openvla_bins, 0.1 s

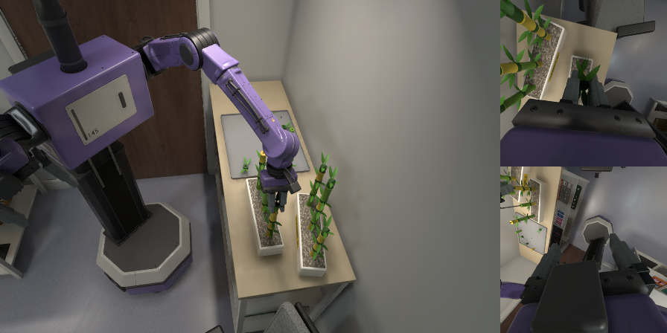R -370 58 555, 21 51 83, -71 67 -23, 94. L 77 118 902, -1 84 55, -98 10 -16, 20. Base. Camera 1014, 6 -63 -77

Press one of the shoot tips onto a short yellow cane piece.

128 128 128 128 128 128 255 128 130 130 128 128 128 0 128 128 128
